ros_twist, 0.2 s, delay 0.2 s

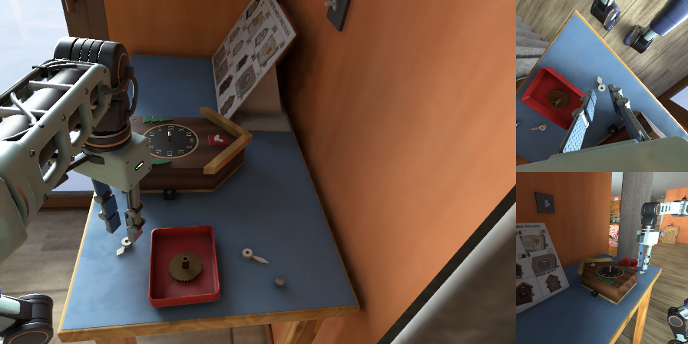R 392 40 53, 0 -1 -100, -76 65 0, 31. Camera 426 -377 540, 32 68 -66, 94 -32 13

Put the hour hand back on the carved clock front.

twist: {linear: {x: 0.001, y: 0.000, z: -0.067}, angular: {x: 0.00, y: 0.00, z: 0.08}}
gripper: {position: 0.031}
